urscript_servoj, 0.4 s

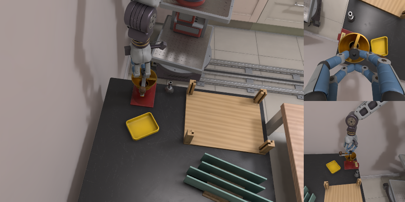R joints 8 34 102 1 44 -39, 837 -78 188, 0 1 -100, 87 50 0, 20, tips 19 -18 146, 18 18 146, -18 6 142, -18 -6 142. Torso joints 413. Base. Camera 1398 95 929, -52 -11 -85, -29 96 6
servoj([0.1419, 0.5969, 1.7746, 0.0094, 0.7693, -0.6743])
rq_move(214)
set_thumb([0.019, -0.018, 0.146])
set_index([0.018, 0.018, 0.146])
set_middle([-0.018, 0.006, 0.142])
set_ring([-0.018, -0.006, 0.142])
set_torso([0.413])
set_base([0.000, 0.000, 0.0000])

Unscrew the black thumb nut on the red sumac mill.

servoj([0.1141, 0.6116, 1.7456, 0.0038, 0.7892, -1.6121])
rq_move(244)
set_thumb([0.019, 0.000, 0.139])
set_index([0.018, -0.006, 0.136])
set_middle([-0.018, -0.004, 0.138])
set_ring([-0.018, 0.004, 0.137])
set_base([0.000, 0.000, 0.0001])
